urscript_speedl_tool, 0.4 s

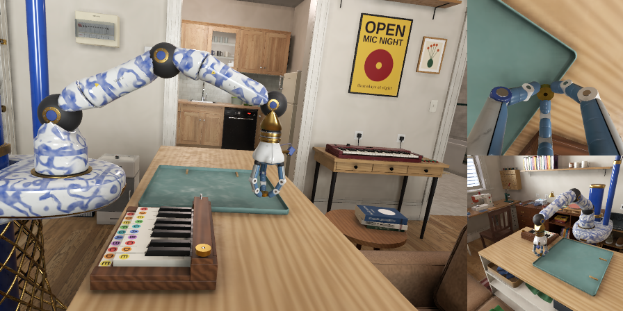R 115 287 846, 1 100 0, 11 0 -99, 20, tips 0 -17 146, 16 9 146, -17 10 146. Base. Camera 1209, 2 22 98, 100 -8 0

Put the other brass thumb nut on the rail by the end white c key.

speedl(in_tool([-0.003, 0.000, -0.047, 0.00, 0.00, 0.00]), a=5)
rq_move(245)
set_thumb([0.000, 0.000, 0.000])
set_index([0.000, 0.000, 0.000])
set_middle([0.000, 0.000, 0.000])
set_base([0.000, 0.000, 0.000])
